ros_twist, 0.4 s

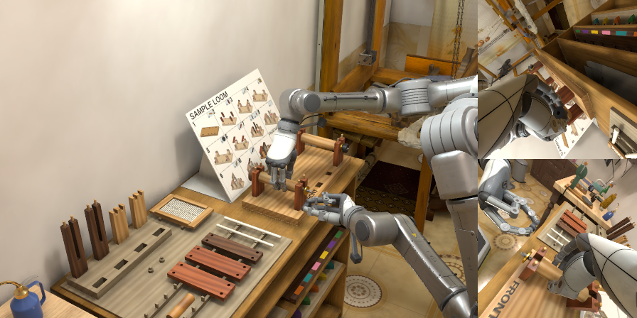R 553 237 846, 3 -9 -100, -39 91 -9, 26, tips 15 27 134, 25 69 136, 6 69 135, -11 46 60. L 425 258 843, 89 45 -12, -42 88 21, 20, tips 16 -33 134, 26 -70 135, 7 -68 135, -11 -47 60. Base. Camera -424 1068 1678, 71 -49 -51, -58 -82 -2

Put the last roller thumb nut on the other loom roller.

right_twist: {linear: {x: 0.000, y: 0.000, z: 0.000}, angular: {x: 0.00, y: 0.00, z: 0.00}}
right_gripper: {position: 0.011}
right_thumb: {thumb_x: 0.000, thumb_y: 0.000, thumb_z: 0.000}
right_index: {index_x: 0.000, index_y: 0.000, index_z: 0.000}
right_middle: {middle_x: 0.000, middle_y: 0.000, middle_z: 0.000}
right_ring: {ring_x: 0.000, ring_y: 0.000, ring_z: 0.000}
left_twist: {linear: {x: 0.064, y: -0.140, z: -0.002}, angular: {x: 0.20, y: -0.19, z: -0.11}}
left_gripper: {position: 0.005}
left_thumb: {thumb_x: 0.000, thumb_y: 0.000, thumb_z: 0.000}
left_index: {index_x: 0.000, index_y: 0.000, index_z: 0.000}
left_middle: {middle_x: 0.000, middle_y: 0.000, middle_z: 0.000}
left_ring: {ring_x: 0.000, ring_y: 0.000, ring_z: 0.000}
cmd_vel: {linear: {x: 0.000, y: 0.000}, angular: {z: 0.000}}
